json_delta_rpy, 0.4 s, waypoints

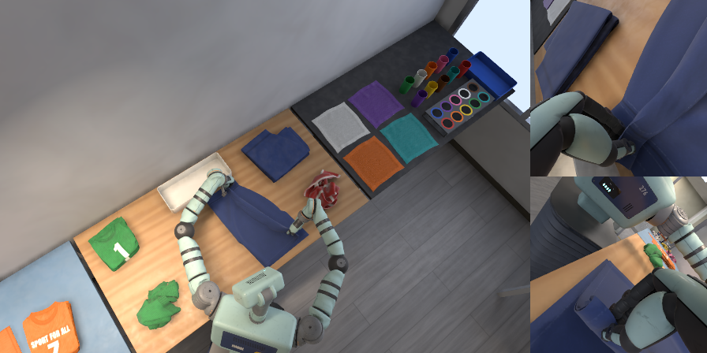R 560 -49 837, -16 12 -98, -84 51 19, 0, tips 9 25 104, 17 36 103, 3 39 106. L 700 341 821, -20 15 -97, -83 50 24, 1, tips 14 -33 104, 17 -48 105, 4 -46 105. Base. Camera 39 33 2662, 39 7 -92, 29 -95 5

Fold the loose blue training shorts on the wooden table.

{"right": {"position": {"x": 3.4, "y": -3.7, "z": -8.7}, "rotation": {"roll": -1.1, "pitch": -1.5, "yaw": 0.0}, "thumb": {"thumb_x": 8.3, "thumb_y": 35.8, "thumb_z": -17.3}, "index": {"index_x": -3.1, "index_y": -20.2, "index_z": -13.5}, "middle": {"middle_x": 2.5, "middle_y": -13.8, "middle_z": -8.8}}, "left": {"position": {"x": 2.2, "y": -1.7, "z": -4.5}, "rotation": {"roll": -1.0, "pitch": -1.7, "yaw": 0.2}, "grip": 0.00, "thumb": {"thumb_x": 4.6, "thumb_y": -33.5, "thumb_z": -21.2}, "index": {"index_x": 0.0, "index_y": 22.1, "index_z": -11.7}, "middle": {"middle_x": 0.8, "middle_y": 12.7, "middle_z": -7.3}}, "base": {"forward": 0.1, "left": 0.0, "turn_left": 0.0}}
